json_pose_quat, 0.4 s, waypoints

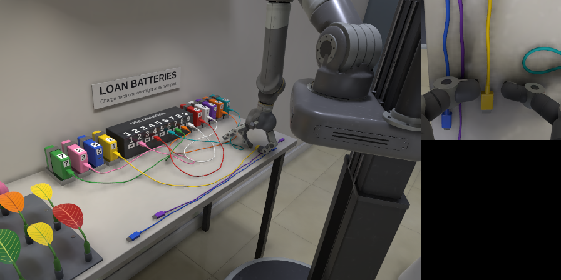R 246 -302 6, 7 -2 -100, 93 -37 7, 23, tips 0 -24 158, 30 125 157, 0 22 160, -30 125 157. Base. Camera 223 848 608, 16 -88 -46, -97 -22 8
{"arm": {"position": [0.246, -0.302, 0.006], "rotation": [0.028, 0.828, 0.559, 0.021], "gripper": 0.023, "thumb": [0.000, -0.024, 0.158], "index": [0.030, 0.125, 0.157], "middle": [0.000, 0.022, 0.160], "ring": [-0.030, 0.125, 0.157]}, "base": [0.000, 0.000, 0.000]}

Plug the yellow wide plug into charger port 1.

{"arm": {"position": [0.246, -0.301, 0.005], "rotation": [0.029, 0.828, 0.559, 0.021], "gripper": 0.014, "thumb": [0.000, -0.020, 0.158], "middle": [0.000, 0.017, 0.160]}}
